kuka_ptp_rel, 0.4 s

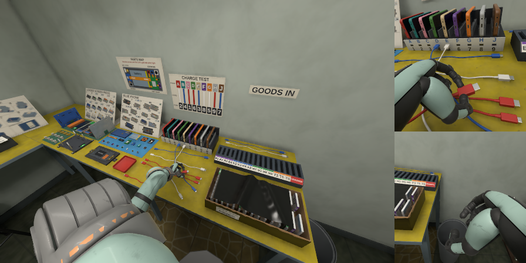R joints -6 51 12 129 91 -77 59, 376 -289 1015, 2 57 -82, 100 -4 1, 14, tips 14 21 91, 14 58 91, 6 37 62. L joints -21 13 23 117 40 -57 62, 338 433 846, 49 -35 -80, -58 -82 0, 5, tips 14 -27 90, 18 -50 92, 5 -38 53. Torso joints 319. Base. Head 44 35. Camera 83 60 1463, 56 57 -60, 69 -72 -4

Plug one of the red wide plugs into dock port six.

L: PTP_REL {A1 9.05, A2 0.15, A3 -0.10, A4 -7.61, A5 -18.33, A6 -1.82, A7 21.05}
L: GRIP(0.0)
L: SET_thumb({thumb_x 0.6, thumb_y -2.2, thumb_z -0.9})
L: SET_index({index_x 0.3, index_y 1.2, index_z -0.4})
